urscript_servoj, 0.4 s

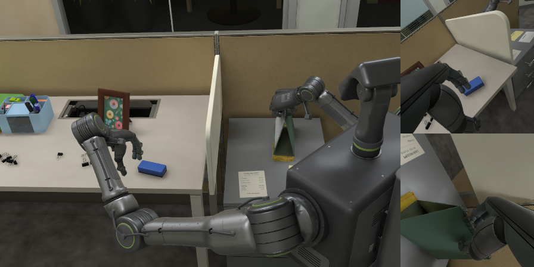R joints 22 34 108 27 -81 -36, 684 -445 156, 32 -49 -81, 77 63 -8, 20, tips 17 35 148, 25 74 149, 5 72 149, -15 68 144, -33 70 130. L joints 53 30 79 65 -106 -34, 726 267 292, -8 -3 -100, -45 90 1, 66, tips 18 -13 148, 28 -97 149, 8 -97 149, -12 -48 79, -25 -47 71. Torso joints 576. Camera -376 795 1307, 63 -48 -61, -64 -77 -7
servoj([0.3863, 0.6001, 1.8914, 0.4678, -1.4214, -0.6348]) # right
rq_move(211) # right
set_thumb([0.017, 0.035, 0.148]) # right
set_index([0.025, 0.074, 0.149]) # right
set_middle([0.005, 0.072, 0.149]) # right
set_ring([-0.015, 0.068, 0.144]) # right
set_little([-0.033, 0.070, 0.130]) # right
servoj([0.9299, 0.5242, 1.3748, 1.1361, -1.8562, -0.5960]) # left
rq_move(107) # left
set_thumb([0.018, -0.013, 0.148]) # left
set_index([0.028, -0.097, 0.149]) # left
set_middle([0.008, -0.097, 0.149]) # left
set_ring([-0.012, -0.048, 0.079]) # left
set_little([-0.025, -0.047, 0.071]) # left
set_torso([0.576])

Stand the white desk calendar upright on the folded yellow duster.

servoj([0.3845, 0.6015, 1.8956, 0.4695, -1.4235, -0.6322]) # right
rq_move(204) # right
set_thumb([0.018, 0.034, 0.147]) # right
set_index([0.025, 0.076, 0.149]) # right
set_middle([0.004, 0.073, 0.149]) # right
set_ring([-0.015, 0.070, 0.145]) # right
set_little([-0.033, 0.072, 0.130]) # right
servoj([0.9300, 0.5246, 1.3756, 1.1366, -1.8562, -0.5955]) # left
set_index([0.028, -0.098, 0.149]) # left
set_ring([-0.012, -0.048, 0.078]) # left
set_little([-0.026, -0.047, 0.070]) # left
